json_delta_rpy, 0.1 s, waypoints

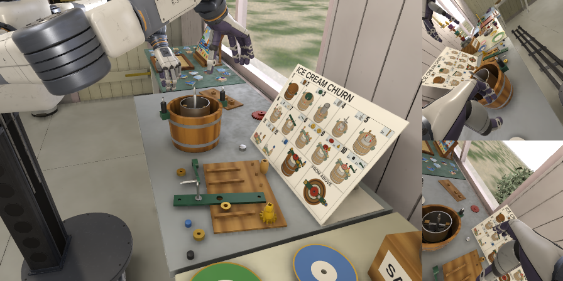R 600 -171 1112, 0 0 -100, 80 60 0, 96, tips 15 -12 123, 21 106 124, 4 106 125, -13 107 122, -28 104 102. L 448 140 943, 0 -1 -100, -38 92 -1, 39, tips 14 -20 124, 24 -74 125, 6 -74 125, -10 -40 66, -21 -39 59. Base. Camera 431 -895 1341, 15 83 -53, 98 -18 0

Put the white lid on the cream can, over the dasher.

{"right": {"position": {"x": -0.4, "y": 0.4, "z": -0.3}, "rotation": {"roll": 0.0, "pitch": 0.1, "yaw": 0.4}, "thumb": {"thumb_x": 0.0, "thumb_y": 0.1, "thumb_z": 0.0}, "index": {"index_x": 0.0, "index_y": -0.1, "index_z": 0.0}, "ring": {"ring_x": 0.0, "ring_y": -0.1, "ring_z": 0.0}}, "left": {"position": {"x": 8.6, "y": 80.0, "z": -51.6}, "rotation": {"roll": -0.3, "pitch": -0.2, "yaw": -0.6}, "thumb": {"thumb_x": 0.1, "thumb_y": 0.1, "thumb_z": 0.0}, "index": {"index_x": 0.0, "index_y": -0.1, "index_z": 0.0}, "middle": {"middle_x": 0.0, "middle_y": -0.1, "middle_z": 0.0}, "little": {"little_x": -0.6, "little_y": 0.0, "little_z": 0.1}}, "base": {"forward": -0.3, "left": 0.2, "turn_left": -0.1}}
